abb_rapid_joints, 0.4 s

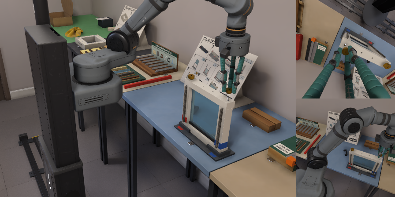R joints -16 70 34 73 -23 84 -149, 474 -300 287, 4 -1 -100, -94 34 -4, 25. Torso joints 876. Base. Camera -296 -1056 769, 44 77 -45, 87 -49 1
MoveAbsJ [-16.4,70.0,34.5,73.2,-22.7,83.9,-148.7], vmax, fine, tool0;
g_MoveTo 25.4;
Set_torso [875.6];
Set_base [0.0,0.0,0.0];

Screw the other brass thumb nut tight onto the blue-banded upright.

MoveAbsJ [-16.6,71.2,34.1,73.9,-21.7,82.6,-149.4], vmax, fine, tool0;
g_MoveTo 0.0;
Set_base [0.0,0.1,0.0];
